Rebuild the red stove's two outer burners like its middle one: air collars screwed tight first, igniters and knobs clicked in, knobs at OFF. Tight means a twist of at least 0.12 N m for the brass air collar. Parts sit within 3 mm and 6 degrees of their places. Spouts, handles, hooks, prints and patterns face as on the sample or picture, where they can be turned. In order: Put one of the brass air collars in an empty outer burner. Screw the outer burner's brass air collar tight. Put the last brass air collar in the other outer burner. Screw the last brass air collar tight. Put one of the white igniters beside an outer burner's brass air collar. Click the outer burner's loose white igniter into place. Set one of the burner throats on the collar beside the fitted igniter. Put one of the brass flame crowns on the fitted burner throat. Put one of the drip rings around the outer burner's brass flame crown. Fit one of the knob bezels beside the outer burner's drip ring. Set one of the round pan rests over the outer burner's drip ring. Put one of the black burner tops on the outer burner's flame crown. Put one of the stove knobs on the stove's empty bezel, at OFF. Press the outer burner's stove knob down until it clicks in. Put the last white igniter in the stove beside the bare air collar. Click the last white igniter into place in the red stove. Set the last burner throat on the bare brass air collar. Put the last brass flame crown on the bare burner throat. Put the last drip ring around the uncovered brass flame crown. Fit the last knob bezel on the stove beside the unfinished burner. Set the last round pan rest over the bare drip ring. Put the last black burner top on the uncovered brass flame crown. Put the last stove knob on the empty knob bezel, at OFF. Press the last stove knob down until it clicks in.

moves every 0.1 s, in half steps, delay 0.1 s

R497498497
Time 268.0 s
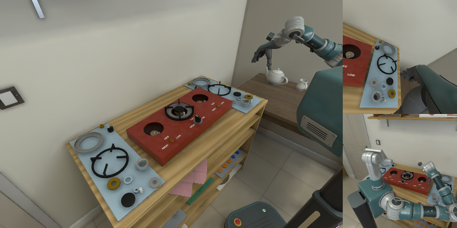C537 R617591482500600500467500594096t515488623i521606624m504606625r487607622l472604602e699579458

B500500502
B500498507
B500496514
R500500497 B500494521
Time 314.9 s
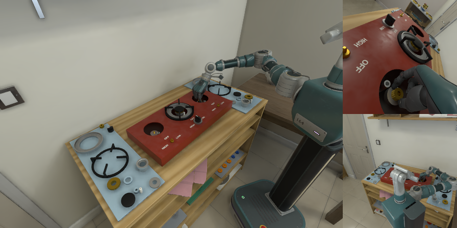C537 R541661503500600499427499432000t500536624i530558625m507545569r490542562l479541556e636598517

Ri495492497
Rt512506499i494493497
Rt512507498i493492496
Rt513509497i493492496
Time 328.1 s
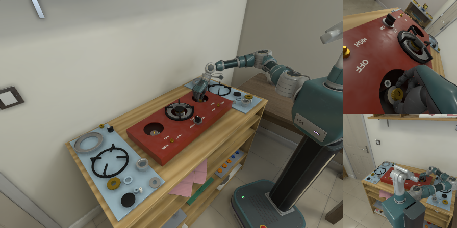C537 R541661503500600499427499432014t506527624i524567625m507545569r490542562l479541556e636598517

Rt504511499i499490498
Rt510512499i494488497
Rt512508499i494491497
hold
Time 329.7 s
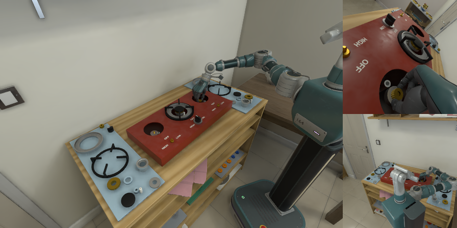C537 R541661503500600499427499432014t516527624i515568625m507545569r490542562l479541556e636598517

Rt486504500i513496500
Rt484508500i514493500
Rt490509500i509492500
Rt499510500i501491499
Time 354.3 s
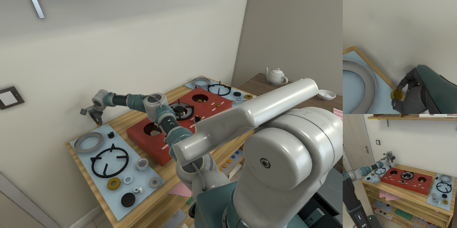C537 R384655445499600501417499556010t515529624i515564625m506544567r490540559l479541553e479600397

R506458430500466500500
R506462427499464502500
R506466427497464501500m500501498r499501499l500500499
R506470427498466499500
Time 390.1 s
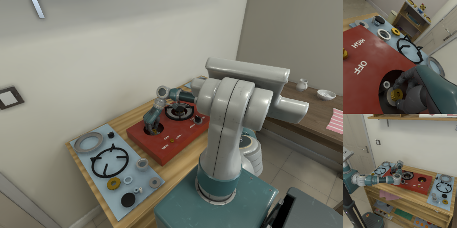C537 R467661429499600499425499434006t505531625i526559625m506545570r490542562l478540556e556613413

Rt512512496i494490496
Rt511513496i495489496
hold
Rt504501499i498501500
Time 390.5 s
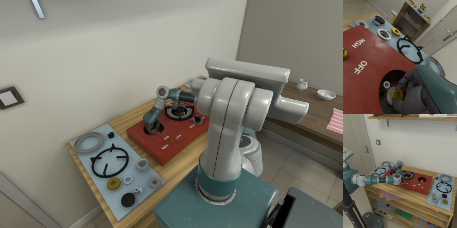C537 R467661429499600499425499434010t514528625i517563625m506545570r490542562l478540556e556613413

Rt502498499i499503500
Rt501496499i499505500
Rt499497500i501503500
Rt492499500i507501500
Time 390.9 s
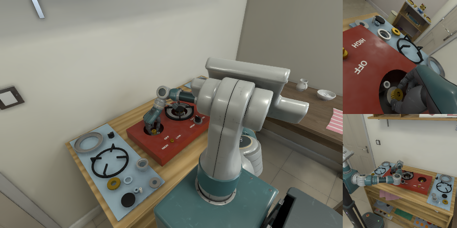C537 R467661429499600499425499434014t517526624i515566625m507545570r490542562l478540556e556613413

Rt486503500i513497500
Rt484507500i514493500
Rt490508500i509492500
Rt499510500i501491499
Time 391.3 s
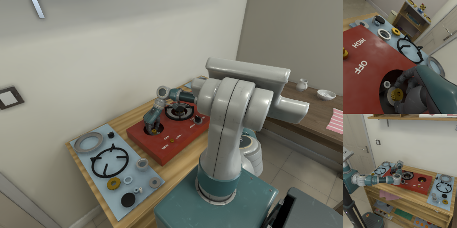C537 R467661429499600499425499434012t504527624i527565625m506545570r490542562l478540556e556613413

Rt508512499i495488497
Rt510513498i493488496
Rt511508499i495492497
Rt511508499i494492497
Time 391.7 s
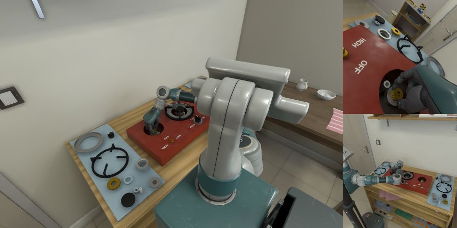C537 R467661429499600499425499434001t502534624i529557625m506545570r490542562l478540556e556613413

Rt512508498
Rt512509497i494492496
Rt512511497i494491496
Rt512512496i494490496
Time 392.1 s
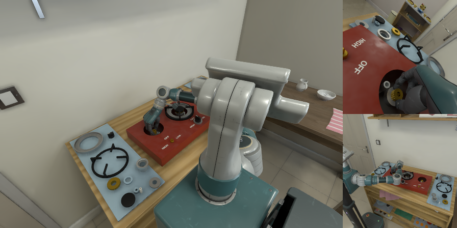C537 R467661429499600499425499434006t506531625i525560626m506545570r490542562l478540556e556613413

Rt511513496i495489496
hold
Rt508514496i498488496
Rt503499499i497502500
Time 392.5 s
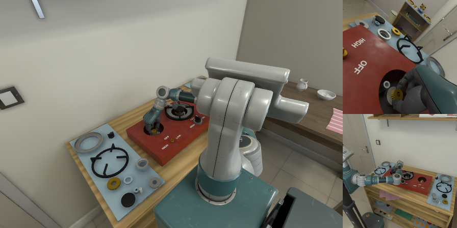C537 R467661429499600499425499434010t514528625i517563625m506545570r490542562l478540556e556613413

Rt502496499i498505500
hold
Rt495498500i505502500
Rt488501500i511499500
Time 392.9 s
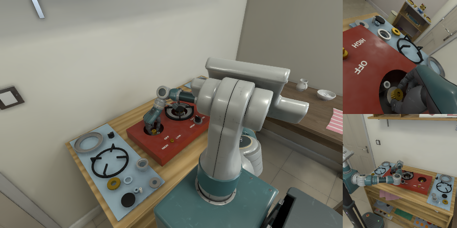C537 R467661429499600499425499434015t517525624i515567625m507545570r490542562l478540556e556613413

Rt484506500i515495500
Rt488508500i512493500
Rt496509500i504491499
Rt504511499i496489497
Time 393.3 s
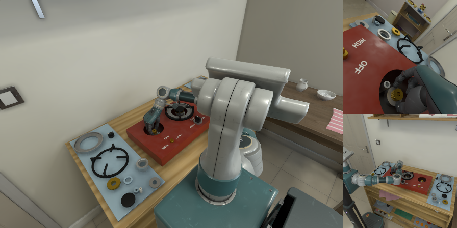C537 R467661429499600499425499434010t502529624i530564626m506545570r490542562l478540556e556613413

Rt509513498i493487496
Rt511509499i494491497
Rt511508499
Rt511508499
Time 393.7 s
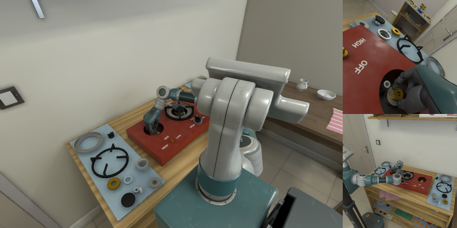C537 R467661429499600499425499434002t502534624i528558625m506545570r490542562l478540556e556613413

Rt511509497i494492496
Rt512510497i494492496
Rt512511496i493491496
Rt511512496i494490496
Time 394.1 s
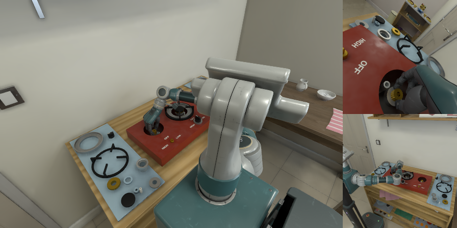C537 R467661429499600499425499434007t507530624i524561625m506545570r490542562l478540556e556613413

Rt510513496
Rt509514496i498488496
Rt504501499i498501500
Rt502497499i498504500
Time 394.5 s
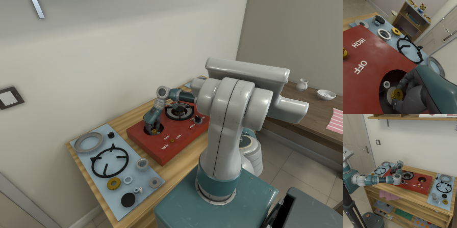C537 R467661429499600499425499434010t515528624i516563625m507545570r490542562l478540556e556613413

Rt501496499i499504500
Rt497497500i502503500
Rt491500500i509500500
Rt485504500i514496500
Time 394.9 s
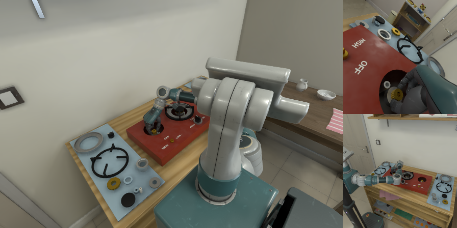C537 R467661429499600499425499434016t517525624i515567625m507545570r490542562l478540556e556613413

Rt485507500i514493500
Rt492508500i507492499
Rt501511500i499490499
Rt509513499i494488497
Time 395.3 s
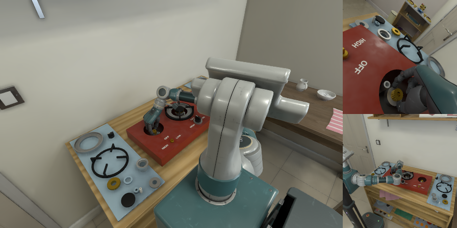C537 R467661429499600499425499434008t500530624i531561625m506545570r490542562l478540556e556613413

Rt510512498i493488496
Rt511508499i494492497
R500500496t511508499
Rt512508498i495492496
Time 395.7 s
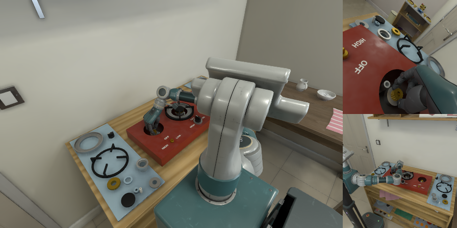C537 R467661429499600499425499434002t503534624i528558625m506545570r490542562l478540556e556613413

Rt512510497i494492496
Rt513511497i494491496
Rt512512496i493490496
Rt511513496i495489496
